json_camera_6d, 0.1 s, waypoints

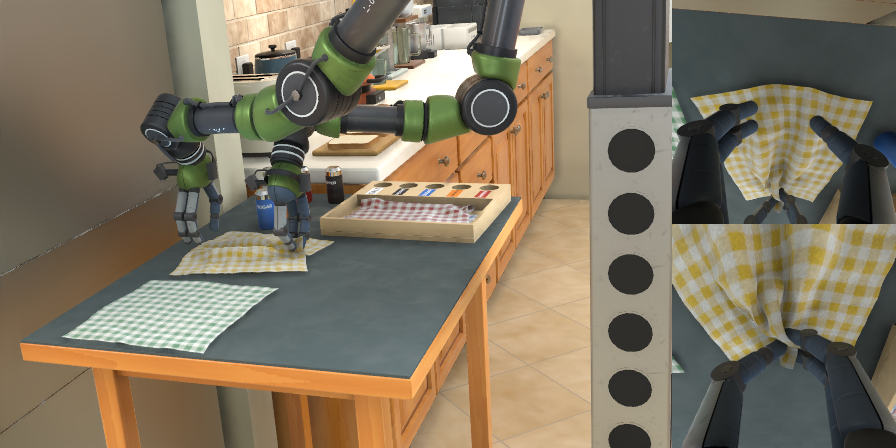R -79 36 1614, 9 95 29, 39 -30 87, 0, tips 0 -5 142, 12 6 145, -12 8 145. L -251 12 1677, 8 95 29, 38 -30 87, 57, tips 0 38 145, 12 -37 147, -12 -36 146. Base. Camera 525, -9 -95 -29
{"right": {"position": [-0.079, 0.036, 1.614], "rotation": [-0.916, -0.035, 0.401, 0.392, -0.301, 0.869], "gripper": 0.000, "thumb": [0.000, -0.005, 0.142], "index": [0.012, 0.006, 0.145], "middle": [-0.012, 0.008, 0.145]}, "left": {"position": [-0.251, 0.012, 1.677], "rotation": [-0.920, -0.041, 0.389, 0.383, -0.296, 0.875], "gripper": 0.057, "thumb": [0.000, 0.038, 0.145], "index": [0.012, -0.037, 0.147], "middle": [-0.012, -0.036, 0.146]}, "base": [0.000, 0.000, 0.000]}

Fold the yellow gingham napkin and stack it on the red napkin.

{"right": {"position": [-0.080, 0.025, 1.610], "rotation": [-0.916, -0.035, 0.401, 0.392, -0.300, 0.870], "gripper": 0.000, "thumb": [0.000, 0.003, 0.139], "index": [0.012, -0.001, 0.141], "middle": [-0.012, -0.001, 0.141]}, "left": {"position": [-0.251, 0.012, 1.676], "rotation": [-0.920, -0.041, 0.389, 0.383, -0.297, 0.875], "gripper": 0.057, "thumb": [0.000, 0.038, 0.145], "index": [0.012, -0.037, 0.147], "middle": [-0.012, -0.037, 0.146]}, "base": [0.000, 0.000, 0.000]}
